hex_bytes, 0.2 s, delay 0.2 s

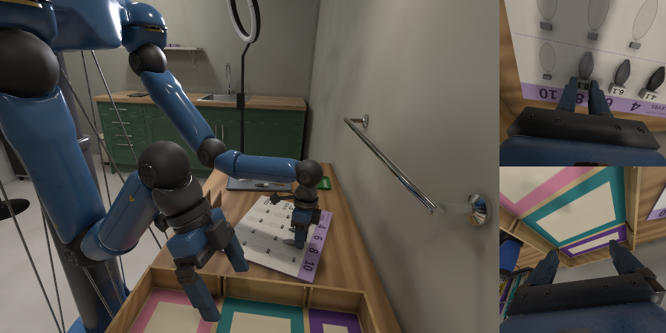R -32 350 309, 42 89 -18, 40 0 92, 94. L 165 504 617, 0 100 0, 42 0 91, 25. Base. Camera 540, 1 39 92, 100 -2 0

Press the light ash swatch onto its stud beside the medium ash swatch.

7D180D8278038107FE0007FF7FE83C800800800DF67FB802801
